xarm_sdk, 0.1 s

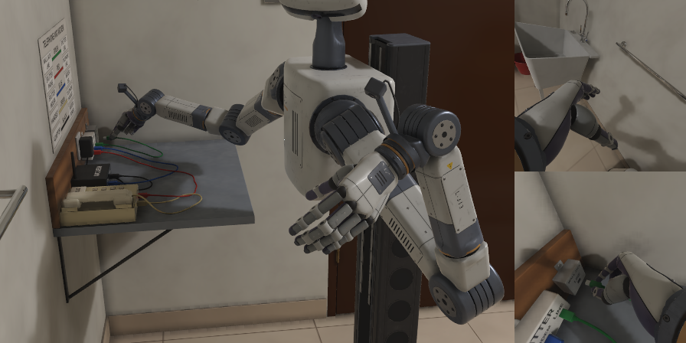R 541 -824 838, 68 -5 -73, -8 -100 0, 3, tips 16 34 125, 16 58 126, 7 44 65, -10 43 58, -22 41 52. L 241 501 1098, 72 -39 -57, -43 -90 8, 96, tips 15 12 123, 21 -106 124, 4 -106 125, -13 -107 122, -28 -104 102. Base. Camera 487 1360 1499, -19 -92 -35, -98 21 -2
right.set_servo_cartesian([540.8, -824.2, 838.4, 179.9, -42.7, -4.4])
right.set_gripper_position(24)
right.move_thumb(15.9, 33.8, 124.6)
right.move_index(15.7, 58.5, 126.0)
right.move_middle(6.8, 44.5, 65.0)
right.move_ring(-10.0, 42.6, 57.9)
right.move_little(-21.6, 40.9, 52.4)
left.set_servo_cartesian([241.3, 501.5, 1097.7, 172.2, -54.6, -19.2])
left.set_gripper_position(850)
left.move_thumb(15.0, 12.0, 123.1)
left.move_index(21.1, -105.6, 124.2)
left.move_middle(4.0, -106.2, 125.3)
left.move_ring(-12.6, -106.9, 121.5)
left.move_little(-28.1, -104.4, 102.2)
base.move(0.0, 0.0, 0.0)

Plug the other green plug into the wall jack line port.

right.set_servo_cartesian([550.0, -824.5, 836.5, 179.9, -42.7, -4.5])
right.set_gripper_position(0)
right.move_thumb(16.9, 40.2, 122.6)
right.move_index(16.7, 52.1, 123.7)
right.move_middle(6.8, 44.5, 66.0)
right.move_ring(-10.1, 42.2, 58.3)
right.move_little(-21.0, 40.9, 52.6)
left.set_servo_cartesian([241.5, 501.5, 1097.6, 172.2, -54.5, -19.2])
